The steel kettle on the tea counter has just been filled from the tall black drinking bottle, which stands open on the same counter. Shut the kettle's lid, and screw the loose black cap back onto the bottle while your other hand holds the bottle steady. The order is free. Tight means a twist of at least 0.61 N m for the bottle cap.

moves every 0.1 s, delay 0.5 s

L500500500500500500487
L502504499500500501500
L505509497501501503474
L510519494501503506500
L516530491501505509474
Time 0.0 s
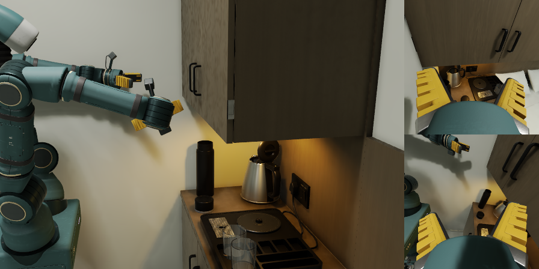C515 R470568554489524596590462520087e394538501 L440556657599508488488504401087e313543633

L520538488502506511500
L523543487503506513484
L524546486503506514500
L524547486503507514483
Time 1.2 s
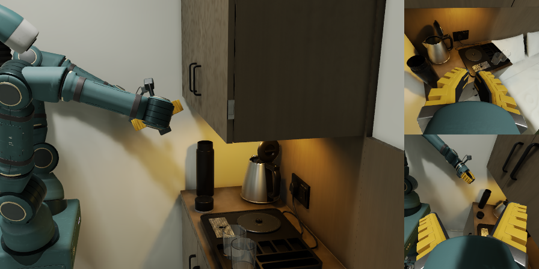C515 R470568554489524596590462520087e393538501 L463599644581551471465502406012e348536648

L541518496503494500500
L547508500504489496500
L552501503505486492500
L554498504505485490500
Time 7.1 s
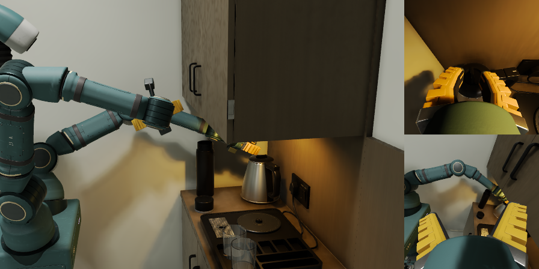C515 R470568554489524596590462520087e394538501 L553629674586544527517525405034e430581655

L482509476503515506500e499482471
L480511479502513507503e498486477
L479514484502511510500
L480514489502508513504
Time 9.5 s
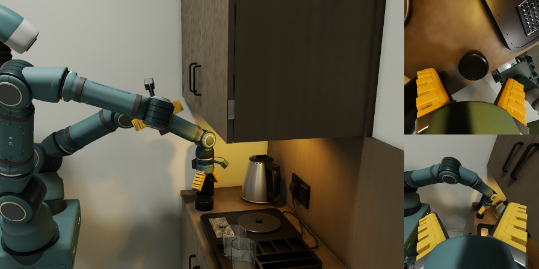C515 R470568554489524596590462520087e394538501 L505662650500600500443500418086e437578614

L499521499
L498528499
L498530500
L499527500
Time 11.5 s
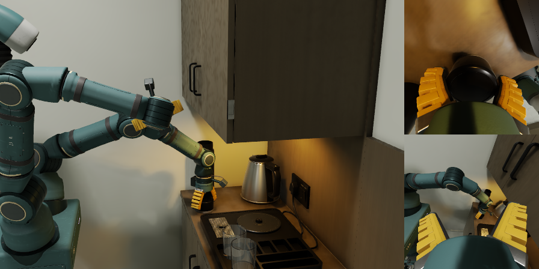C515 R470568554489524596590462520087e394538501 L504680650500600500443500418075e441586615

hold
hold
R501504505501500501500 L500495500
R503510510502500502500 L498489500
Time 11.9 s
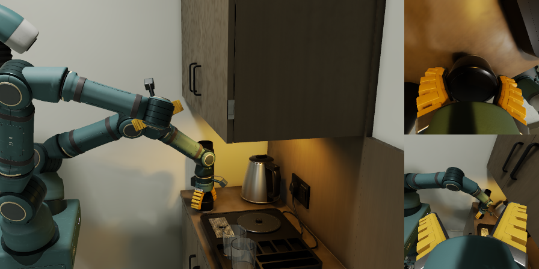C515 R470568554489524596590462520087e394538501 L504680650500600500443500418075e441586615

R505518518504500504500 L493480500499499499500
R507525526506500506500 L488472501e487475495
R509529532507500506500 L481465503498498498500e481467496
R510534536507500507500 L474460504497497496500
R510535538508500508500 L469457504497496496500
R509535537508500508500 L468456505497496496500
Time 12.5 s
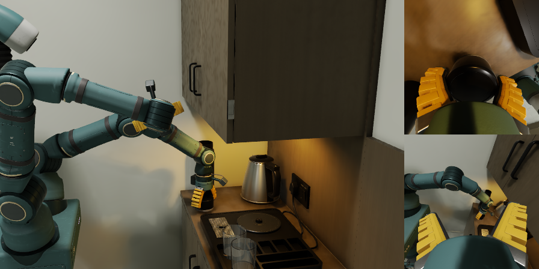C515 R471571557488521597591464519087e397539501 L503676650500600500444500417075e439582614

R510536537508500508500 L468456505497497496500
R511535537508500507500 L469456507498498496500
R510535537508501507500 L471456510500501495500
R510535537508501508500 L474454512503504495500
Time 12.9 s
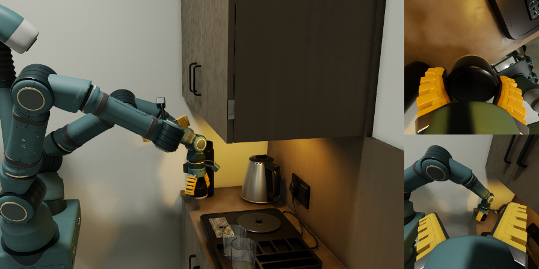C515 R475584571486510599594472516087e411543504 L494661651506600497447500415075e428566614

R510534537506502507500 L477453515505507496500
R511533538504503506500 L480453517507509496500
R510532540502505504500 L482456517507509495500
R510532541500507503500 L483461515506508496500e467486504
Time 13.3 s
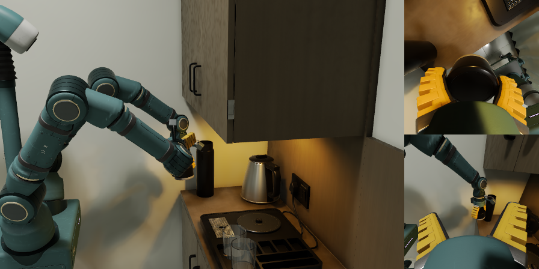C515 R480600588485496599597481514087e429552509 L480641654513599494450501413075e410548616

R510530541498509503500 L488472511505506497500
R510529540497510503500 L494483507503504498500
R510529540496510503500 L498491504
R510530541496510502500
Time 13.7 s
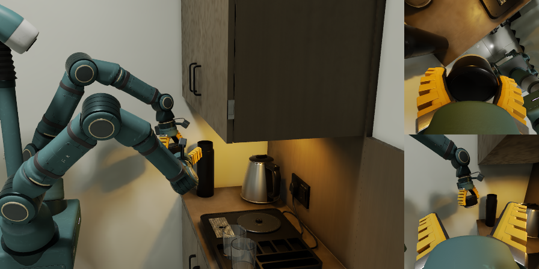C515 R484615604489486598599490510087e444565517 L470621660520598500441512420075e393538619

R510529541496510502500
R510529541496510502500
R511530542497510502500
R511530542497510502500e506524538
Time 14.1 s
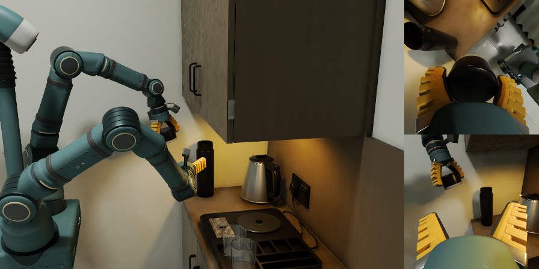C515 R488628622502489599600495497087e453574528 L466610664525597503436519426075e385535621

R511528543497510502500
R511524543497508502500
R512519539497506502500
R511513535498504501500
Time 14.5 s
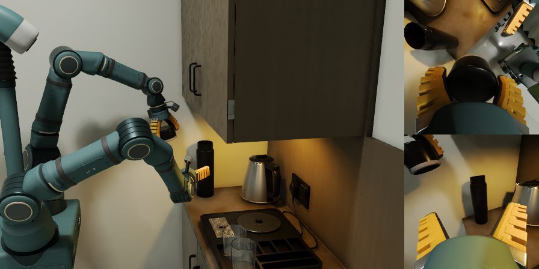C515 R492641640516494599599497484087e458585541 L466610664525597503436519426075e385535620

R509507526
R507502517
R504499507
R501499502500501500500
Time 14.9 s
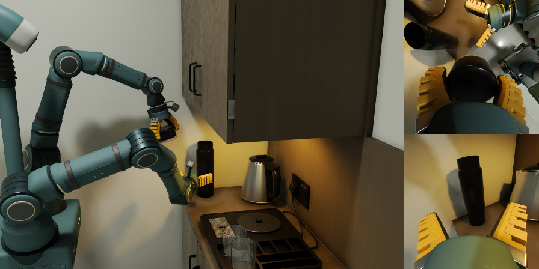C515 R496653659528499596596500472087e459596558 L466610664525597503436519426075e385535620

hold
hold
R501500504
R502500510
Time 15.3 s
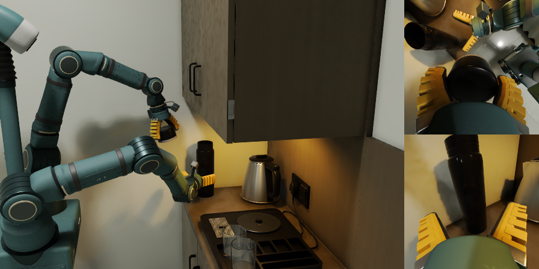C515 R499656669530500595595500470087e458602564 L466610664525597503436519426075e386535620

R504500519
R507500526
R509500530
R510500531
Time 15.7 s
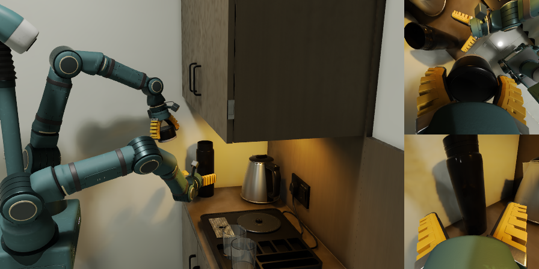C515 R499656670531500595595500469087e458602565 L466610664525597503436519426075e386535620

R509500527
R507500521
R505499514
R503500508
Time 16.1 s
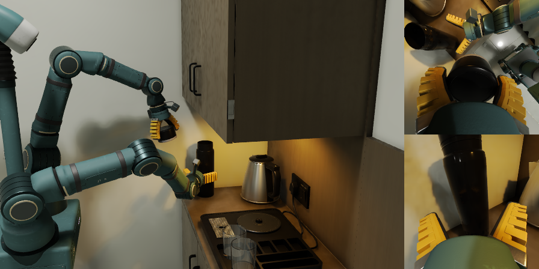C515 R502656679530500595595500470087e455608572 L466610664525597503436519426075e386535620

R501500504
hold
hold
R500500500500500500460
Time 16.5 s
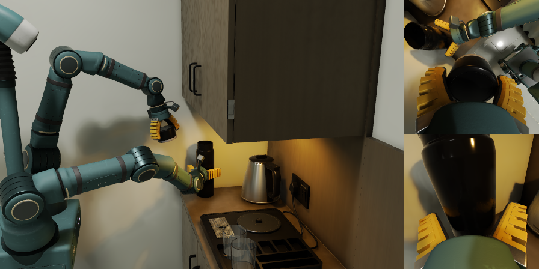C515 R505656690530500595595500470087e452615580 L466610664525597503436519426075e386535620

R500500500500500500460
R500500500500500500460
hold
R500500500500500500490
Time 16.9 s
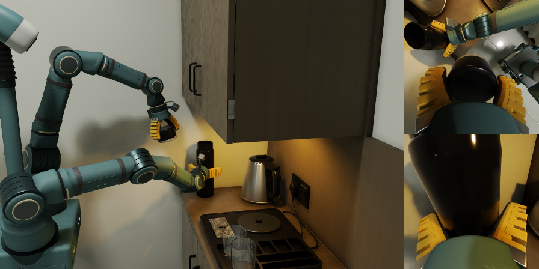C515 R506656691531500595595500469087e451616581 L466610664525597503436519426075e386535620

R500500500500500500490
R500500500500500500490
R500500500500500500490
hold
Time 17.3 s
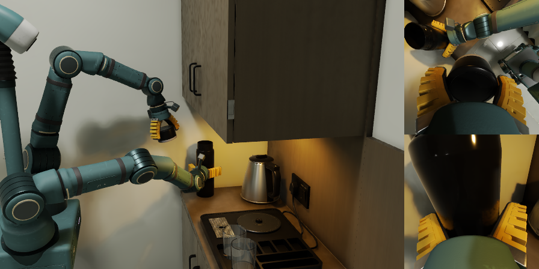C515 R506656691531500595595500469080e451616581 L466610664525597503436519426075e386535620

hold
hold
hold
hold
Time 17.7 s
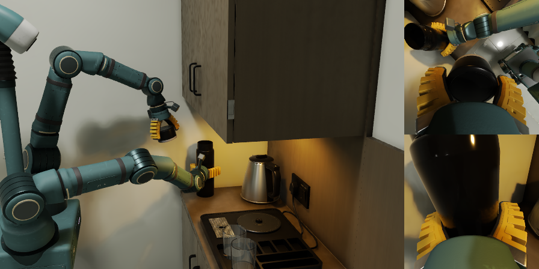C515 R506656691531500595595500469077e451616581 L466610664525597503436519426075e386535620

hold
hold
hold
R499498499500499499500
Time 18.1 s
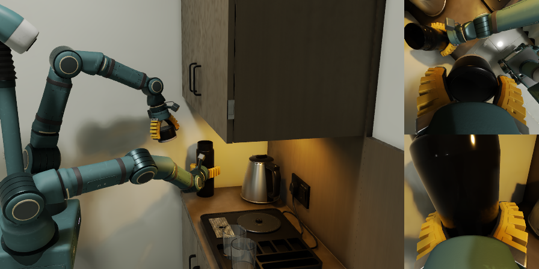C515 R506656691531500595595500469075e451616581 L466610664525597503436519426075e386535620

R497496496500498498500 L500500500501500500500
R493494490500495497500 L503501500
R488494484500492495500 L507502500502500498500
R484495478500488492500 L513504500504499497500
R480497474500485490500 L518505501505499496500
R479498472500484490500 L520507501504499495500
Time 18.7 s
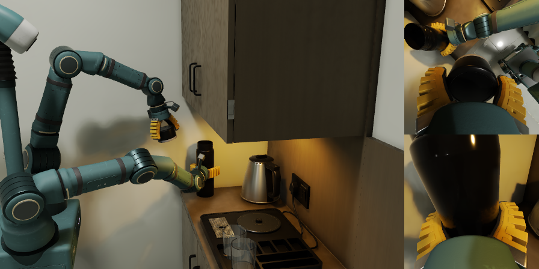C515 R505656691530500596596499470075e452615580 L466610664525597503436519426075e386535620

R480499473499485491500e504484487 L519508501504499496500
R482500478499487492500 L515508502503499497500
R486501483500489493500 L512508501
R492502489500493496500 L507507501
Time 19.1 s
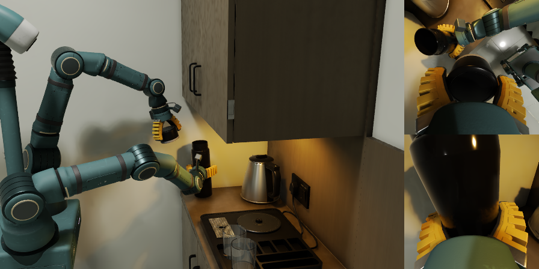C515 R499654683516498599598490484075e455608573 L470612665527596508437524426075e390537618

R497502496500497498500 L504505500
R498501499
R499500500 L500500500
hold
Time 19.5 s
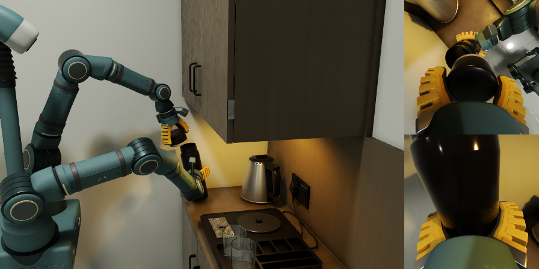C515 R491654673496498600597478503075e457603568 L477615665532594513439530427075e396540617

hold
L501505501
L503509501
L503508501
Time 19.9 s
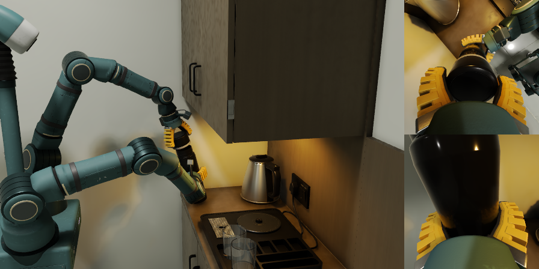C515 R490655671492498600597475507075e457603567 L479617665532594513439531427075e397540617

L502505501
L502502502
L503500503
L503500503498501502500
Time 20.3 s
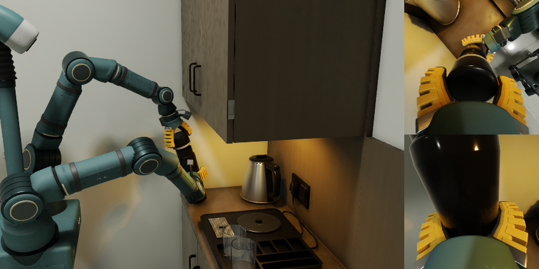C515 R490655671492498600597475507075e457603567 L479618666532594513439531427075e398541617

L502501502495501504500
L501502501494501505500
L501503501495501505500
L501504500497501503500
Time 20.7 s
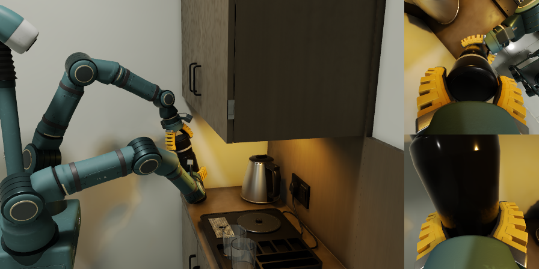C515 R490655671492498600597475507075e457603567 L481620666532594513439531427075e400542618

L500505499
L500503499
hold
hold
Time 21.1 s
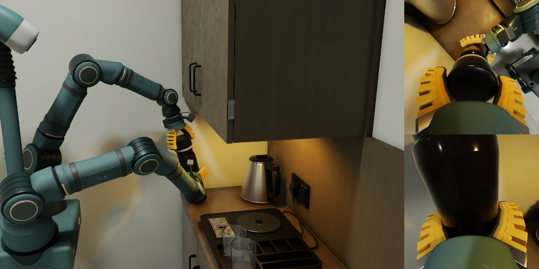C515 R490655671492498600597475507074e457603567 L481621667526596506437522426075e403544621

L501503500
L501506500
L502507500
L502506500500504500500
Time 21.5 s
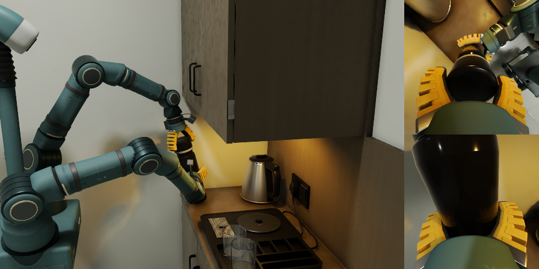C515 R490655671492498600597475507074e457603567 L482622667525597504436520426075e404544621

L501504500505522501500
L500503500511542502500
L500503500514553502500
L500503500514553502500
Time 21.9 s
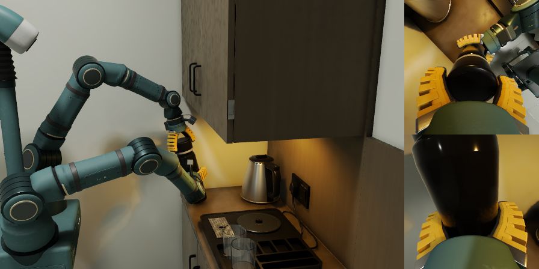C515 R490655671492498600597475507074e457603567 L482624667525597504436520426075e405545622

L500503500514553502500
L501503500514555502500
L501503500513554502500
L500503500514554502500
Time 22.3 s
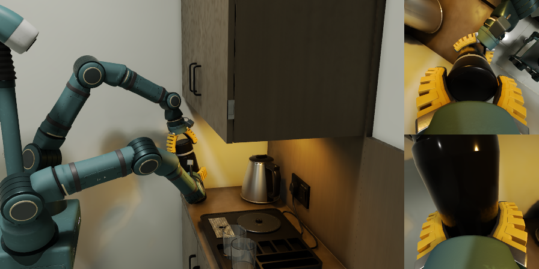C515 R490655670492498600597475507074e457603567 L482625667525597504411524461075e402544628

L500503499514554502500
L500503499514555502500
L501503500514554502500
R500500501500500500490 L501503500514555502500e498501510
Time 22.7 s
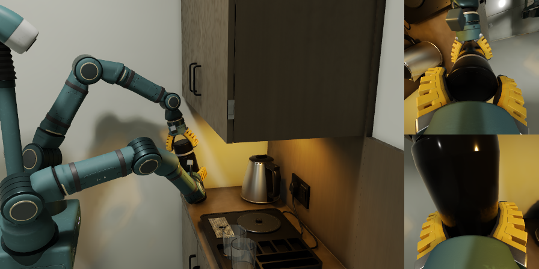C515 R490655670492498600597475507074e457603567 L482625667525597504411521541075e399543636

L501503500514555502500
L500503499513554502500
L500503500513555502500
L500503500513554502500
